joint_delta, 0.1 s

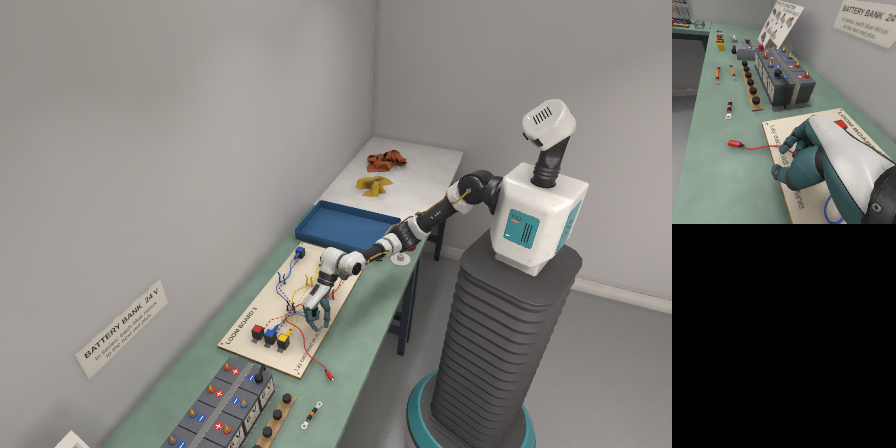R joints 12 37 92 44 -60 28, 530 -395 103, 14 41 -90, 95 -32 0, 9, tips 15 30 125, 15 64 125, 7 44 74, -10 40 66, -22 39 60. Torso joints 446. Base. Camera 1181 298 1200, -59 -56 -58, -68 73 -1

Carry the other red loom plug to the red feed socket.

R497502504500501503501t500500500i500500500m500500500r500500500l500500500 B511500548
